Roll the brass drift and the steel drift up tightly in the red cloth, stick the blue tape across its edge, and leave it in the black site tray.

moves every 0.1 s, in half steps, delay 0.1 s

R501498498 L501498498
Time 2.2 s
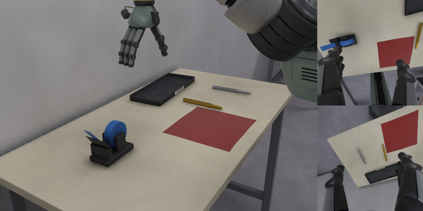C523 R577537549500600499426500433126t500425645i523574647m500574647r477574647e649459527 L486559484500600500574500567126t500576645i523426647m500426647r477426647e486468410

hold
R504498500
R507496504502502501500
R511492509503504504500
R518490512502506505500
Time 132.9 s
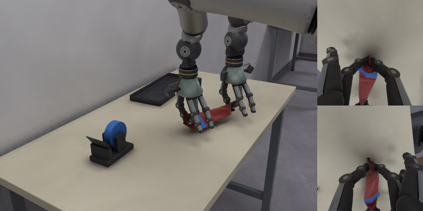C523 R560612515500600500561501421000t500491645i523582643m500509647r477584643e624510537 L518614487500600500439500579000t500507646i523415643m500490648r477413641e513506421

Lr500501500
L501496498
hold
Lr500503501
hold
Lr500504502
Lr500504502
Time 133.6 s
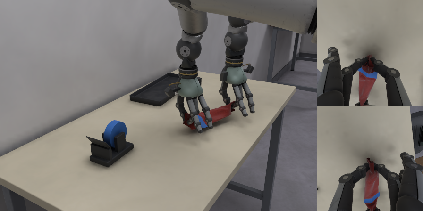C523 R560612515500600500561501421000t500491645i523578645m500509647r477584643e624510537 L518614487500600500439500579000t500507646i523416643m500490648r477419644e513506421

hold
hold
hold
hold
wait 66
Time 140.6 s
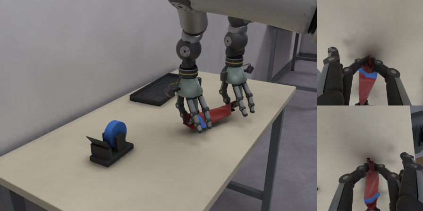C523 R560612515500600500561501421000t500491645i523578645m500509647r477584643e624510537 L518614487500600500439500579000t500507646i523416643m500490648r477422645e513506421

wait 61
R500474500 L503474495
R497450505 L506450494
R498438515498496499500e506458497 L508438502500496500500
R499440527498492499500e505446491 L510440515498492499500
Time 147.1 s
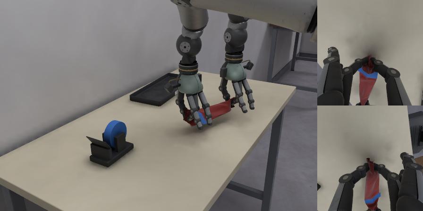C523 R560608516500600500561501421000t500491645i523578645m500509647r477584643e625507537 L518609487500600500439500579000t500507646i523416643m500490648r477422645e513503420

R496454553498486499500e504458493 L512454532497486498500
R492470576497480498500e500480496 L515472547497480498500
R491486591497478496500e492494493 L518486558497478496500
R489494590497476496500e482498488 L519494561497476496500
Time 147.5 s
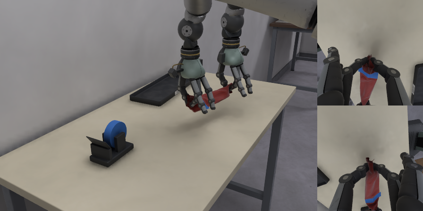C523 R559598526501600499569498428000t500491645i523578645m500509647r477584643e627498536 L520599493501600499431502573000t500507646i523416643m500490648r477422645e517499425

R488494587497476496500e474508485 L522496560497476496500
R487494584499476497500e464518482 L523496558497476498500
R490498575499478497500 L519496552498478499500
R491496561499482497500 L517496544499482497500
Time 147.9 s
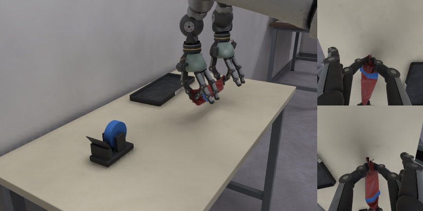C523 R556598546504600496580495441000t500491645i523578645m500509647r477584643e622500534 L525599507504600496420506559000t500507646i523416643m500490648r477422645e527503438

R494496536501490498500 L510496524
hold
L500496496502498501500
R503494495 L501496494
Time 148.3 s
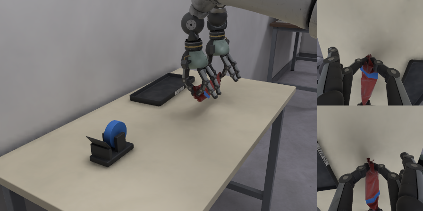C523 R554598556506600496585493448000t500491645i523578645m500509647r477584643e617502531 L527599514506600496415507552000t500507646i523416643m500490648r477422645e533506445

hold
hold
hold
hold
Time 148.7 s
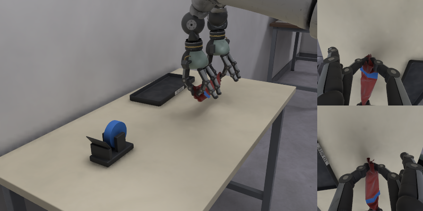C523 R554598555506600497585493448000t500491645i523578645m500509647r477584643e617501531 L527599513506600497415507552000t500507646i523416643m500490648r477422645e533506444

R503496495500498500500 L501496494
hold
R504496497500500500500
hold
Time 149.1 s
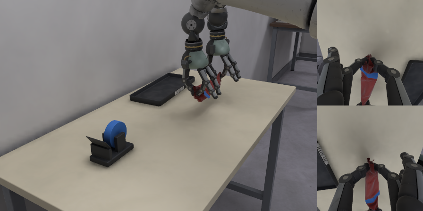C523 R554598555506600497586493449000t500491645i523578645m500509647r477584643e617501531 L527599513506600497415507552000t500507646i523416643m500490648r477422645e533505444

hold
R502498497
hold
hold
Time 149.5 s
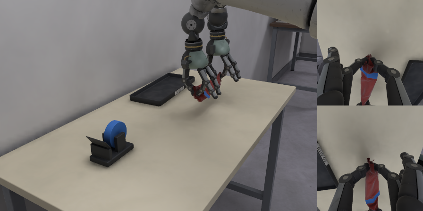C523 R554598555506600496585493448000t500491645i523578645m500509647r477584643e617501531 L527599513506600497415507552000t500507646i523416643m500490648r477422645e533505444

hold
B504498501
B512496501
B520493502
B527490502
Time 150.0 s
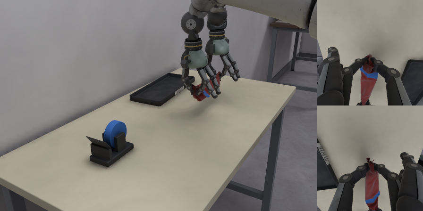C523 R553597556505600497585494448000t500491645i523578645m500509647r477584643e616502533 L526598514505600497414506551000t500507646i523416643m500490648r477422645e532505446

B534487503
B540485503
B544484504
B546482504
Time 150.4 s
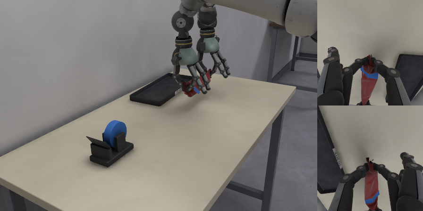C523 R545598570506600497586493449000t500491645i523578645m500509647r477584643e608502546 L518599528506600497414507551000t500507646i523416643m500490648r477422645e525506459

B549481504
B548482504
B549482505
B545484504
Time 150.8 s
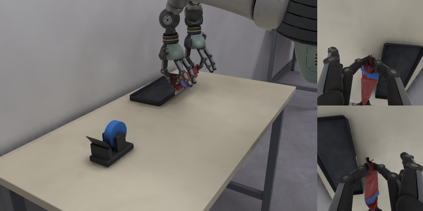C523 R534598589506600497586493450000t500491645i523578645m500509647r477584643e597502566 L507599546506600497414507550000t500507646i523416643m500490648r477422645e514506477

B542485504
B537486503
B532488503
B525491502
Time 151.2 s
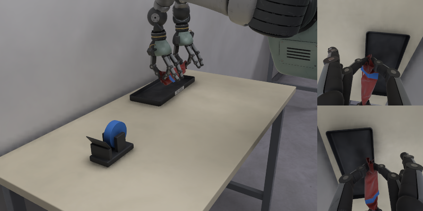C523 R522598605506600496587493451000t500491645i523578645m500509647r477584643e587501583 L496599562506600497413507549000t500507646i523416643m500490648r477422645e505505493

B517493501
B510496501
hold
hold
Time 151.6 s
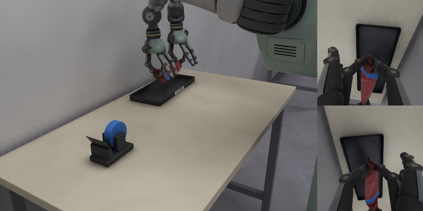C523 R518598613506600496587493452000t500491645i523578645m500509647r477584643e582501591 L492599570506600497413507548000t500507646i523416643m500490648r477422645e500505500

hold
hold
hold
hold
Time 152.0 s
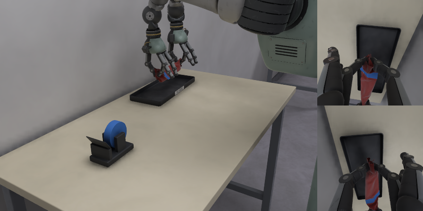C523 R518598612506600497587493452000t500491645i523578645m500509647r477584643e582501590 L492599569506600497413506548000t500507646i523416643m500490648r477422645e501505500

hold
hold
hold
hold
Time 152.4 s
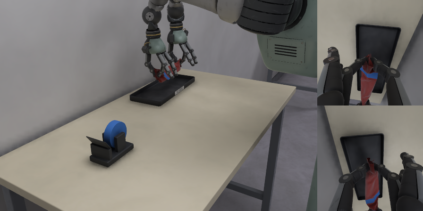C523 R518598612506600497587493452000t500491645i523578645m500509647r477584643e582501591 L492599569506600497413507548000t500507646i523416643m500490648r477422645e501505500

hold
hold
hold
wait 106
R503516499 L502516501
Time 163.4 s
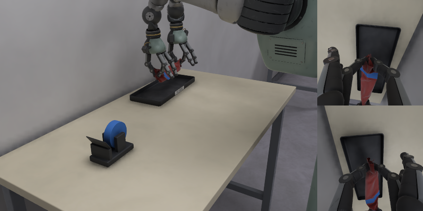C523 R518598612506600497587493452000t500491645i523578645m500509647r477584643e582501591 L492599569506600497413507548000t500507646i523416643m500490648r477422645e501505500

R503536502 L501536503500502500500
R504550505501502498500 L503548504
R503548504 L501548503
R501544498 L500546500
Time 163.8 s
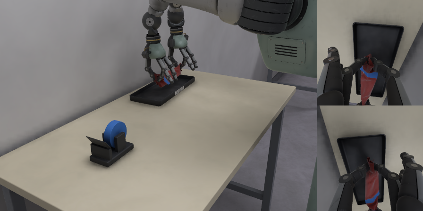C523 R518605613506600497587493451000t500491645i523578645m500509647r477584643e580506590 L492606570506600497413507549000t500507646i523416643m500490648r477422645e502510502

R502536497 L500536496
R505528496 L503526495
R504520497 L503520495
R503514499e491530495 L502516497
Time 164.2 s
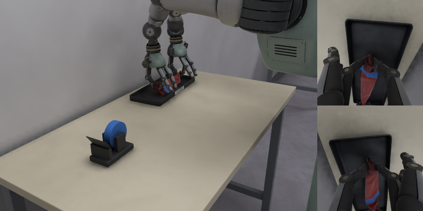C523 R518614613507600497587493451000t500491645i523578645m500509647r477584643e579512590 L492615571506600497413507549000t500507646i523416643m500490648r477422645e503516504

R502514497 L502514497
R505516496 L502516497
R502512497 L502514497
R502508497 L500508496
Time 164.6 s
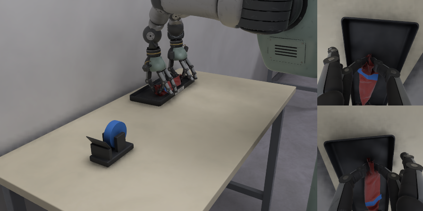C523 R518618613506600497587493451000t500491645i523578645m500509647r477584643e579516590 L492619571506600497413507549000t500507646i523416643m500490648r477422645e504519505

L500502496
hold
R502498497 L502498497
hold
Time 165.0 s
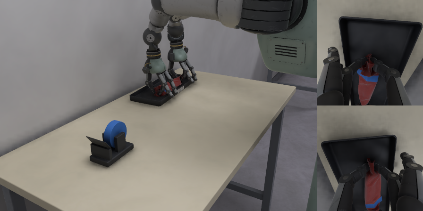C523 R518619613506600497587493451000t500491645i523578645m500509647r477584643e578517590 L492620571506600497413507549000t500507646i523416643m500490648r477422645e504520505

hold
hold
hold
hold
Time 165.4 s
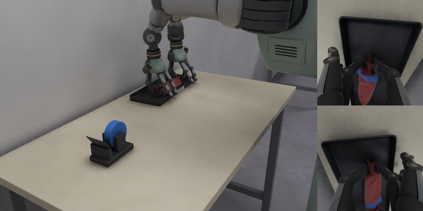C523 R518619613506600497587493451000t500491645i523578645m500509647r477584643e578517590 L492620571506600497413507549000t500507646i523416643m500490648r477422645e504520505

hold
hold
hold
hold
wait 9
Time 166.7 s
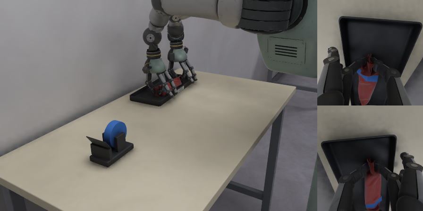C523 R518619613506600497587493451000t500491645i523578645m500509647r477584643e578517590 L492620571506600497413507549000t500507646i523416643m500490648r477422645e504520505

hold
hold
hold
hold
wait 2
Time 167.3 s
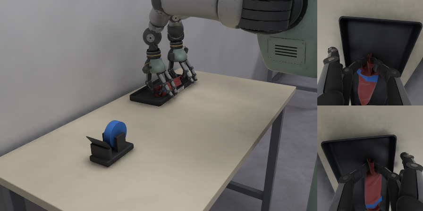C523 R518619613506600497587493451000t500491645i523578645m500509647r477584643e578517590 L492620571506600497413507549000t500507646i523416643m500490648r477422645e504520505

Li500495497
R502500497t500517490i500503499m500473484r500508495 L502500497t500482490m500529483r500497498
Rt500497497i500513493m500496495r500507495 Lt500503497i500490493m500506494r500487493
Rt500475500i500516491m500521500r500512491 Lt500525500i500487490m500480499r500483490
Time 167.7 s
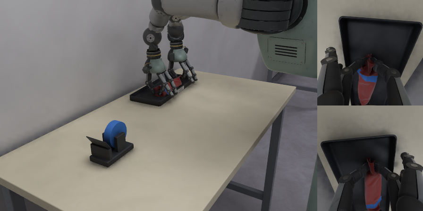C523 R518619613506600497587493451000t500491645i523580644m500509647r477587641e578517590 L492620571506600497413507549000t500507646i523413641m500490648r477421644e504520505

Rt500472500i500518487m500529500r500514489 Lt500528500m500472499r500483489
Rt500472500i500513489m500530501 Lt500530500i500491493m500471501r500487491
Rt500484500m500516500 Lt500518499m500485500r500491493
Ri500508493m500505500 Lt500509499
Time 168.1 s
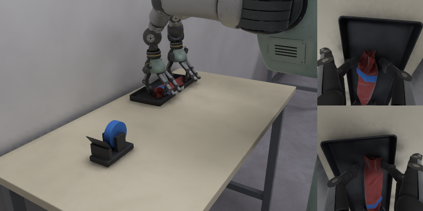C523 R518619613506600497587493451053t500465645i523597634m500536647r477601630e578517590 L492620571506600497413507549052t500534646i523405636m500464647r477401632e504520505

Rt500498500 Lm500499500
Ri500504496 Li500496497
Lr500499499
Li500496496
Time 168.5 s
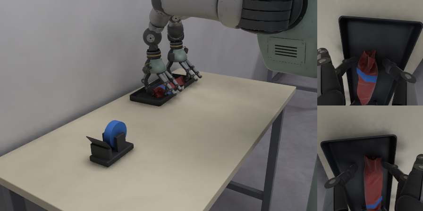C523 R518619613506600497587493451059t500461645i523602629m500538647r477602630e578517590 L492620571506600497413507549060t500539645i523401633m500462647r477398630e504520505

Li500497497
hold
hold
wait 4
R503490499 L501492494
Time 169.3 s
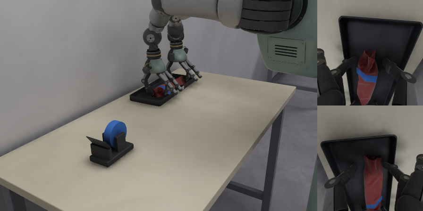C523 R518619613506600497587493451059t500461645i523602629m500538647r477602630e578517590 L492620571506600497413507549060t500540645i523398629m500462647r477397629e504520505

R504480500 L499482493
R506474501 L498474492
R506472501 L499472490
R505468503 L500468488
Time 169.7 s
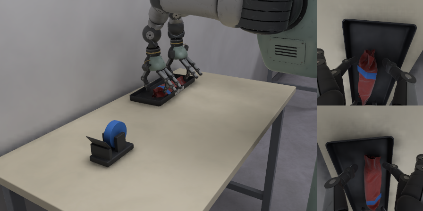C523 R519616614506600497587493451059t500461645i523602629m500538647r477602630e579515591 L491617570506600497413506549060t500540645i523398629m500462647r477397629e503518504

R505462503 L497462489
R507450504 L495448488
R508432507 L499434486
R513420505 L500420479
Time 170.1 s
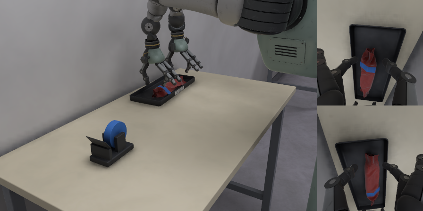C523 R519606616506600497587493451059t500461645i523602629m500538647r477602630e581510592 L491607569506600497413506549060t500540645i523398629m500462647r477397629e500512501

R520414502 L504416472e490434476
R531414497 L511416460e487424465
R543418492e540442511 L519420449e486424456
R551426487e547440510 L528426442e483436449
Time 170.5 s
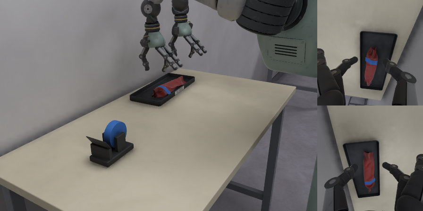C523 R524589616506600497587493451059t500461645i523602629m500538647r477602630e587498594 L492590562505600497413506549060t500540645i523398629m500462647r477397629e496497494

R555428483e554440510 L531428437e487436445
R550440480498500499500e546448503 L529442443e494446453
R543450485e536458497 L524452452e495460463
R525468491 L515470469
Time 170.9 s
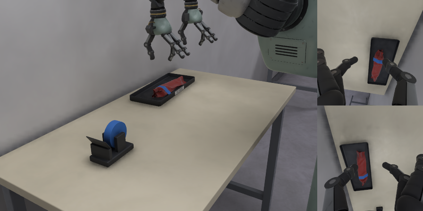C523 R535574613506600497587493451059t500461645i523602629m500538647r477602630e600485596 L498575551505600498413506549060t500540645i523398629m500462647r477397629e493483481

R511488497 L506486485
R501498498
L500500500498500499500
hold
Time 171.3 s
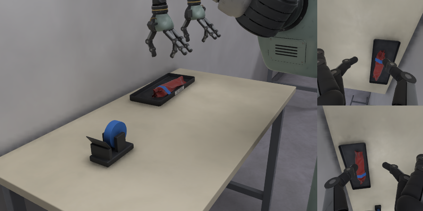C523 R537572613507600497587493451059t500461645i523602629m500538647r477602630e603482596 L499573548506600497413507549060t500540645i523398629m500462647r477397629e492480477

hold
hold
hold
L501498498
hold
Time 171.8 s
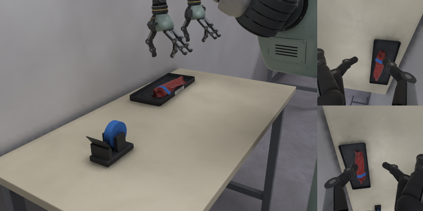C523 R537572613506600497587493451059t500461645i523602629m500538647r477602630e603481596 L499573548506600497413507549060t500540645i523398629m500462647r477397629e492480478

hold
L501498498
hold
hold
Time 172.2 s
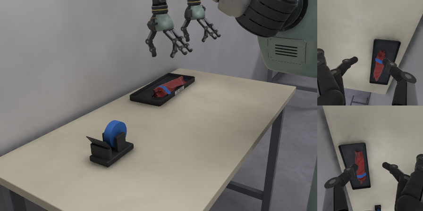C523 R537572613507600497587493451059t500461645i523602629m500538647r477602630e603481596 L499573548506600497413507549060t500540645i523398629m500462647r477397629e492480478

hold
hold
hold
hold
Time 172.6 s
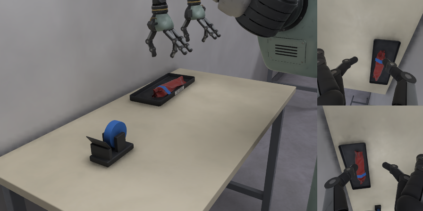C523 R537572613507600497587493451059t500461645i523602629m500538647r477602630e603481596 L499573548506600497413507549060t500540645i523398629m500462647r477397629e492480478

done
